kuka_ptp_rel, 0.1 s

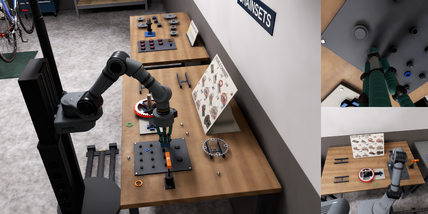R joints 47 -32 31 106 -13 50 -26, 519 -213 27, 1 0 -100, -6 -100 0, 22. Torso joints 722. Base. Camera 448 -1403 1070, 4 82 -57, 100 -8 -5

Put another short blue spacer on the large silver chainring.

PTP_REL {A1 0.05, A2 -0.04, A3 0.04, A4 0.20, A5 0.09, A6 -0.30, A7 0.07}
